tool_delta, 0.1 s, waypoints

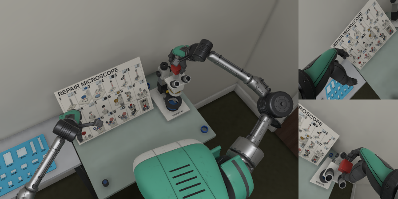R 138 905 755, 0 100 2, -51 -2 86, 48, tips 15 15 124, 24 78 125, 6 78 126, -10 41 61, -22 40 55. L -260 962 480, -1 100 0, 24 1 -97, 83, tips 15 2 124, 24 -95 125, 6 -96 125, -10 -40 66, -21 -40 59. Base. Camera 1229, 2 84 54, 100 -2 0

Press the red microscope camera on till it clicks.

R500500491500500500501t500500500m500500500r500500501l500500501 L500500500500501500501t500502500i500499500m500500500r500500500l499500500 B500500500
